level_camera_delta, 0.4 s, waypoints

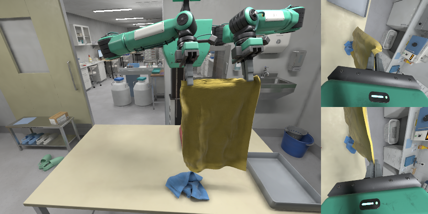R 98 141 503, 2 88 -47, 7 -47 -88, 3. L 307 136 513, 3 88 -47, 6 -47 -88, 4. Base. Camera 679, -2 42 91, 100 4 0

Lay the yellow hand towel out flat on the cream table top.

R504500499500500500498 L504501500500500500498 B497480495
